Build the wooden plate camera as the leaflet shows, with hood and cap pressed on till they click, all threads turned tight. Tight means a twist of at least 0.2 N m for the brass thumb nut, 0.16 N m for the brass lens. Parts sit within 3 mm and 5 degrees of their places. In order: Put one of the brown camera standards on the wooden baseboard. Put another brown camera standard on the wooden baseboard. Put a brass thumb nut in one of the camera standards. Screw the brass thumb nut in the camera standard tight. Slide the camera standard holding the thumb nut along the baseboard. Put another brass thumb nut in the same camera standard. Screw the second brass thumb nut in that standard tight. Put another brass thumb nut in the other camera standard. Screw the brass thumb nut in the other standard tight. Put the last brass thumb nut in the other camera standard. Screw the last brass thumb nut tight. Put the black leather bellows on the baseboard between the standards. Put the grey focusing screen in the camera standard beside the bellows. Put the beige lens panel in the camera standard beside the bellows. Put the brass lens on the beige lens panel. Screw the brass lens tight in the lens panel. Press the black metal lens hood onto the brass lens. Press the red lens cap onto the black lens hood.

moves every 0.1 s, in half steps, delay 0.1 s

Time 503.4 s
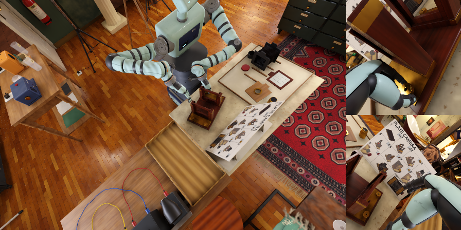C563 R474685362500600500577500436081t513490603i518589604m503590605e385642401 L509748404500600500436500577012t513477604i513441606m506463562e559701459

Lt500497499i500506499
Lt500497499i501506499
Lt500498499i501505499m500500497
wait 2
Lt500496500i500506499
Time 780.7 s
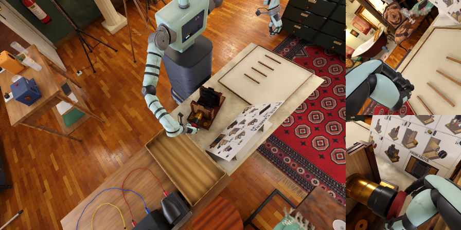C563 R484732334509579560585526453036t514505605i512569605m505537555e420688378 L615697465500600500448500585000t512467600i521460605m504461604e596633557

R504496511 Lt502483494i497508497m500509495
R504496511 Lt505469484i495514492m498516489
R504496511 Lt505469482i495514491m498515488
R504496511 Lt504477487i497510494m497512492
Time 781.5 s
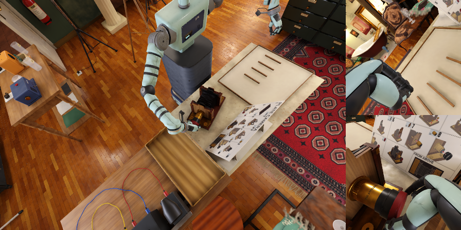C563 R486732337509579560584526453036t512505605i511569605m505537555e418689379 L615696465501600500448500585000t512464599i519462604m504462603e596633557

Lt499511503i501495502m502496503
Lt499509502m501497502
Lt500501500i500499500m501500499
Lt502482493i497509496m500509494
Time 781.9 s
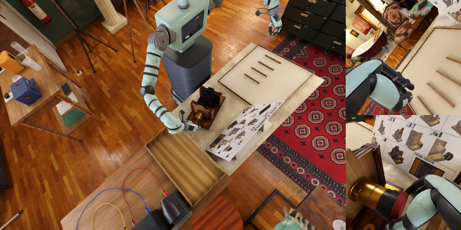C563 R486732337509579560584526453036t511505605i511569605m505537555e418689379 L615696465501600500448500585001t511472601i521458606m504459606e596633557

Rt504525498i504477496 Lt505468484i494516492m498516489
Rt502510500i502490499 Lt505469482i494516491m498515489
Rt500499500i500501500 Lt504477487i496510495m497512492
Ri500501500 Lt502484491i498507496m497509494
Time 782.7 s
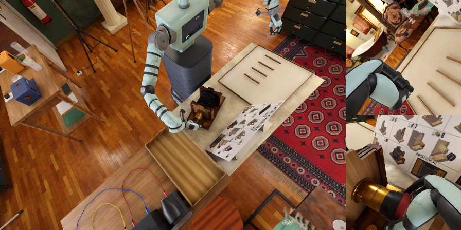C563 R487732339509579560585526454040t511502604i511571605m505537555e418689380 L615697465500600500448500585000t511464599i519462604m502462603e596633557

Rt501497500m500501504 Lm501497502
Rt501500500m500500506 Lt501493498i499504499m500504498
R499496502i501501500m500501506 Lt504475489i496513494m499513492
R492484487t501501500m500500504 Lt506466481i493518490m498517488
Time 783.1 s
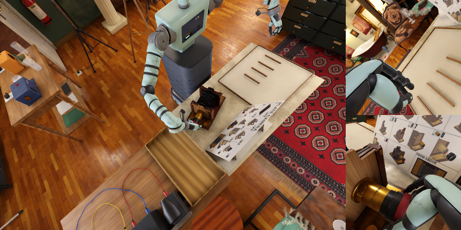C563 R487732339509579561585526454048t512497604i511579605m505537558e418689380 L615696465501600500448500585001t510472601i521458605m504458605e596633557

R485470466m500500504 Lt505474485i496515491m498514490
R481452456m500499501 Lt503481489i500512494m498510493
R481434456 Lt502488493i500506497m498507496
R481416476499500502500m500500499 Lt500495497i501502500m498503499
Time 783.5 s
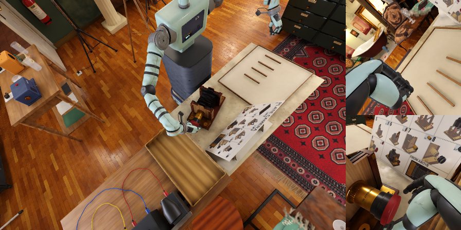C563 R484726332509579561585526454047t513499604i512580605m505537564e420685377 L615697465501600500448500585000t512464599i518463604m505462603e596633557

R477402500m500500499 Lt499503500i502498501m498499501
R474398521 Lt498509502i501494502m498496502
R473404530
R477422528 Lt499503501i500499500m500499500
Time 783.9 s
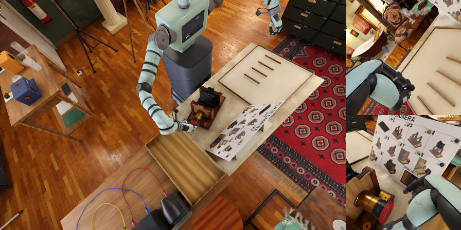C563 R480709330508580560584526453047t513499604i512580605m505537563e416675375 L615697465500600500448500585000t512465599i521461605m504461604e596633557

R484442521 Lt502484494i497509497m500509495
R490464513 Lt505469484i494516492m499516489
Lt505470482i494516491m498516489
Lt503478487i496510494m497512491
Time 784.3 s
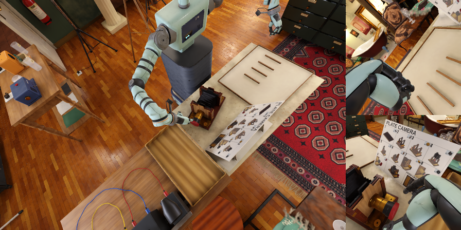C563 R476694335508580560584526453047t513499604i512580605m505537563e409668376 L615697465500600500448500585000t512464599i520464603m505461604e596633557

Lt502485491i498507496m498509494
Lt501490494i500504498m499506496
Lt500497497i502499501m498500500
Lt499514502i505480505m500483504
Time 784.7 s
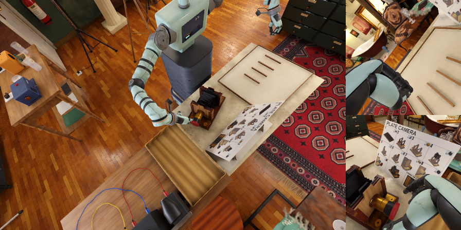C563 R476694335508579560585526454047t513499604i512580605m505537563e409668376 L615697465501600500448500585000t512464599i518462604m505462603e596633557

Lt498527503i504470504m500469504
Lt499527504i501469502m500473503
Lt500520502i500482499m500481499
Lt501509501i499488498
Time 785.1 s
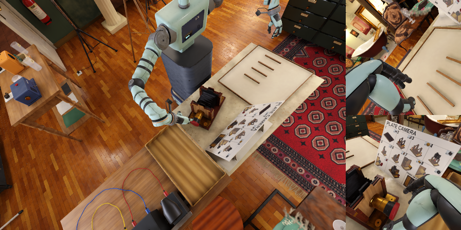C563 R476694335508579560585526454047t513499604i512580605m505537563e409668376 L615697465501600500448500585035t510485602i523438609m504436607e596633557

Li499492498m501496499
Li499493498m501499500
Lt501500501i499495498
Lt501499501i500496498m500501500
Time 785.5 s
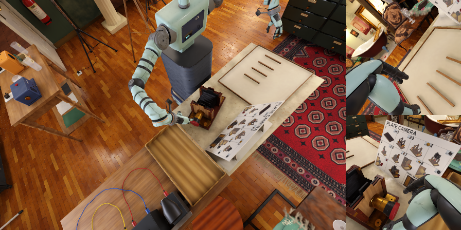C563 R476694335508579560585526454047t513499604i512580605m505537563e409668376 L615697465501600500448500585052t511494603i521429608m505428606e596633557

hold
hold
Li499502498m500501499
hold
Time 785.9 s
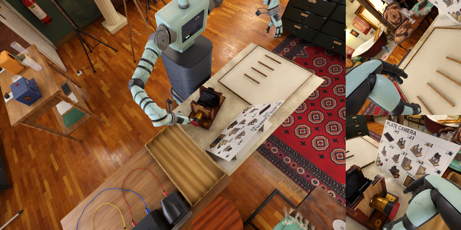C563 R476694335508579560585526454047t513499604i512580605m505537563e409668376 L615697465501600500448500585053t512493604i521426607m505429606e596633557

hold
hold
hold
hold
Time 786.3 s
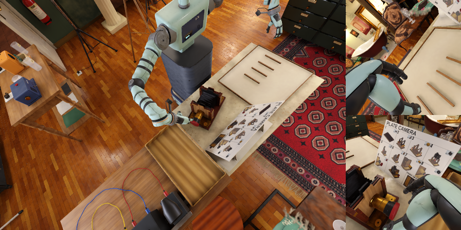C563 R476694335508579560585526454047t513499604i512580605m505537563e409668376 L615697465501600500448500585050t512493604i520430606m505430605e596633557

hold
L500498503
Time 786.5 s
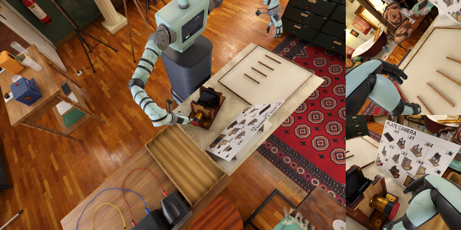C563 R476694335508579560585526454047t513499604i512580605m505537563e409668376 L615697465501600500448500585050t512493604i520430606m505430605e596633557

hold
hold
hold
hold
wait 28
done
